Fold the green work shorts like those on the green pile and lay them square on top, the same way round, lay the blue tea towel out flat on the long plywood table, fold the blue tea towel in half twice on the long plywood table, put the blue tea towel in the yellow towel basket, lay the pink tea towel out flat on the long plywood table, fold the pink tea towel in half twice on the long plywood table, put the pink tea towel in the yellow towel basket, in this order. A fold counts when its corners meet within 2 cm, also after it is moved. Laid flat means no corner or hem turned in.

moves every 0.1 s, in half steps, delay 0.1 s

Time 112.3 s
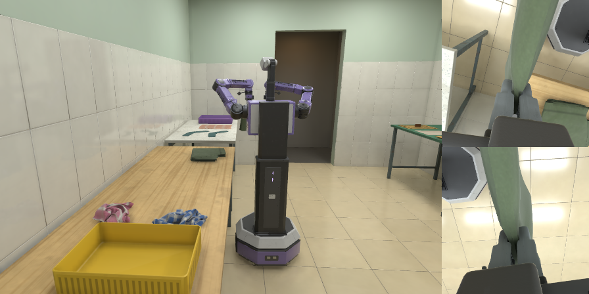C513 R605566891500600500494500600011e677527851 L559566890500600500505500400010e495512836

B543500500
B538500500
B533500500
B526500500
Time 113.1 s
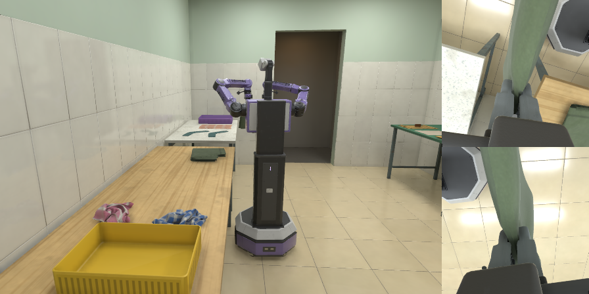C513 R605566914500600500494500600011e677527873 L560566913500600500505500400010e495512859

B500500506
B499500513
B500500521
L496500499 B500500528
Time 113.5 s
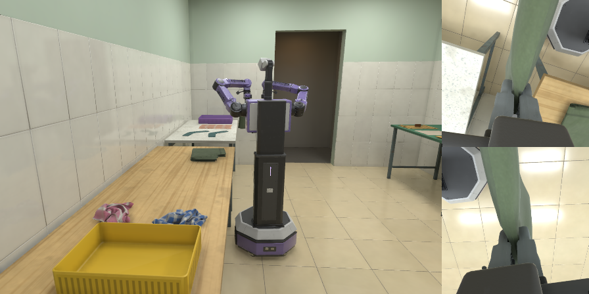C513 R602566914500600500492500600011e676527875 L557566912500600501508501400010e494512857

B500500534
R498498500 B500500540
R498498498 L498498498500498500500 B500500546
L498498498 B500500552
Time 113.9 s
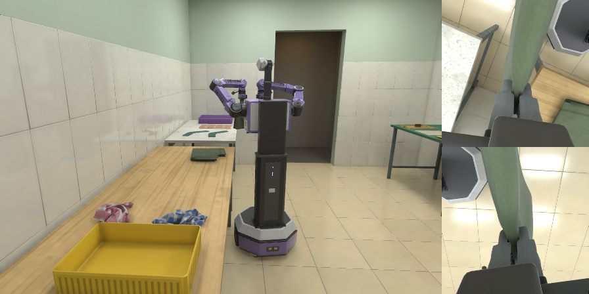C513 R589566915500600500481500598011e668527883 L545566908500600500518500402010e488512847

B500500557
R498498500500498500500 B500500562
B500500567
R498498498 B500500571
